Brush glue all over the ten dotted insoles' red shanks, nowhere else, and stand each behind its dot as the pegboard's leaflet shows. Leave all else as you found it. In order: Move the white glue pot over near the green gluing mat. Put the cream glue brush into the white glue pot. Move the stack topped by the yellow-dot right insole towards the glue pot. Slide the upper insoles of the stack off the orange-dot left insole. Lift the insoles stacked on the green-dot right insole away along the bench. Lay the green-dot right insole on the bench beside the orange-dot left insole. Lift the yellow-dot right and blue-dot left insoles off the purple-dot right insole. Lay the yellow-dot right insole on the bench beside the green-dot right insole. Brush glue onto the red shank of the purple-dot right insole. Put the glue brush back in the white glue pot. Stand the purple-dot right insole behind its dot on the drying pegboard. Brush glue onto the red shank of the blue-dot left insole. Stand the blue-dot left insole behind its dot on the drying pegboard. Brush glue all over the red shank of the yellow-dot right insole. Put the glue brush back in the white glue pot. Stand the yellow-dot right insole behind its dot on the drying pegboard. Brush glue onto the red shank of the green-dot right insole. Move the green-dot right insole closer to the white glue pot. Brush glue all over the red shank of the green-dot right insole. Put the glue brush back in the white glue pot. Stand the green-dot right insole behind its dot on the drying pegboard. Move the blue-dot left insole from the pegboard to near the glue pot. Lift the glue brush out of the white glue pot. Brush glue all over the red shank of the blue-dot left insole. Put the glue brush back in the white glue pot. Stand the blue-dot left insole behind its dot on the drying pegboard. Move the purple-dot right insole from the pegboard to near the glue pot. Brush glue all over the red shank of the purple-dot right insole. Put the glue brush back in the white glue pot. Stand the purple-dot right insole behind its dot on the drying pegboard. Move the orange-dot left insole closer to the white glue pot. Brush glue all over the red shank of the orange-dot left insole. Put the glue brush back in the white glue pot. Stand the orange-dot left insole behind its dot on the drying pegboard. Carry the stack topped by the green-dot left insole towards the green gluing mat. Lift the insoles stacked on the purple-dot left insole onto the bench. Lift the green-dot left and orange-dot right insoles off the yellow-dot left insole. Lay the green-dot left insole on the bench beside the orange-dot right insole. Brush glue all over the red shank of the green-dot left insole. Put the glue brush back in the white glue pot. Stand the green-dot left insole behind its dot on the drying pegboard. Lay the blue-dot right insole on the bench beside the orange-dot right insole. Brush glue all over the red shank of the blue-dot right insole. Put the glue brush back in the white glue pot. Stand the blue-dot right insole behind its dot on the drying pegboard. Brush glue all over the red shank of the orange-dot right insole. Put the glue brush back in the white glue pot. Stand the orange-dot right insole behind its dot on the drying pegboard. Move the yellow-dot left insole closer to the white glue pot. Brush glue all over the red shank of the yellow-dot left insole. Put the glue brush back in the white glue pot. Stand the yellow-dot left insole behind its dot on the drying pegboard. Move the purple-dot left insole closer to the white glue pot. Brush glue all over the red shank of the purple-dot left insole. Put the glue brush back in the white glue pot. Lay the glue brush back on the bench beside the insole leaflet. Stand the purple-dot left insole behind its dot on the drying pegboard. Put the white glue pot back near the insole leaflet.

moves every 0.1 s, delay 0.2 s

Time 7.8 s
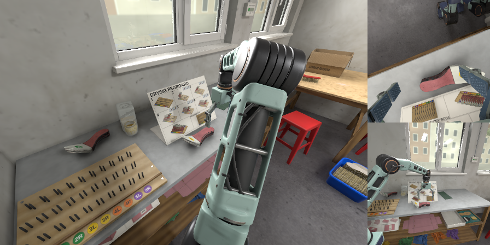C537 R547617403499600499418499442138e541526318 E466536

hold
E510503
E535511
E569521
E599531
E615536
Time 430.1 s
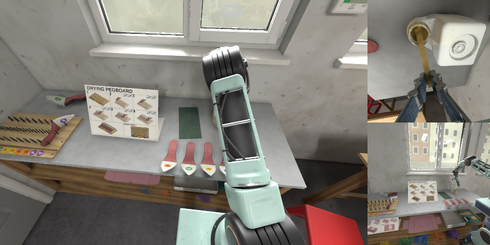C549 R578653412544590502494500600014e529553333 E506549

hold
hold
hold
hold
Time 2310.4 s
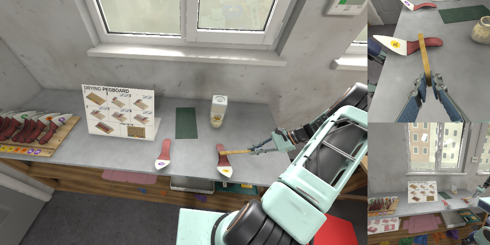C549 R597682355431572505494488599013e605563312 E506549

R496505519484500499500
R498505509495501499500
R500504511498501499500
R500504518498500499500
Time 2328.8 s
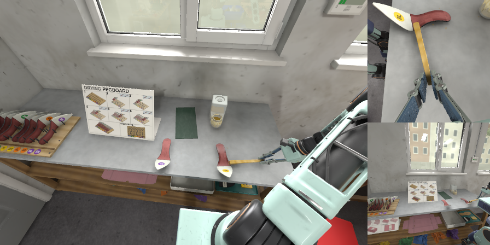C549 R609686343451586513495482598013e604552305 E506549

R478500500
R487502500
R499502500500500500500
R510502500
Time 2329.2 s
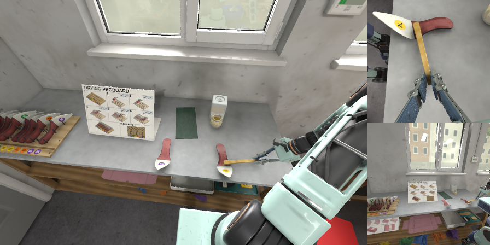C549 R601685343452587513495482598013e602548305 E506549

R519501500500500499500
R522500500
R519499500
R503498500
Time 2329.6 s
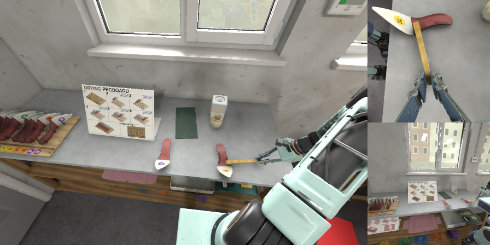C549 R606686343452587513495482598013e602550305 E506549

R486497500500501499500
R477498500
R477500499
R487502500
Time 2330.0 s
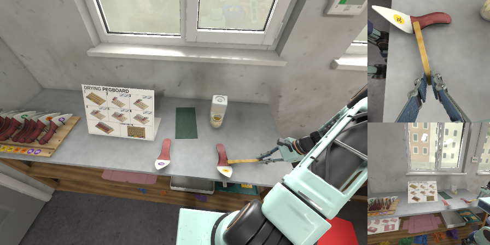C549 R605685343453587514495482598013e603549305 E506549

R499502500500499500500
R511502500
R519501500500500499500
R522500500
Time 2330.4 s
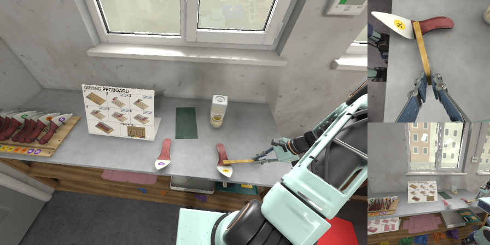C549 R601686343453587513495482598013e601547305 E506549

R519499500
R503498500
R486497500
R477498500
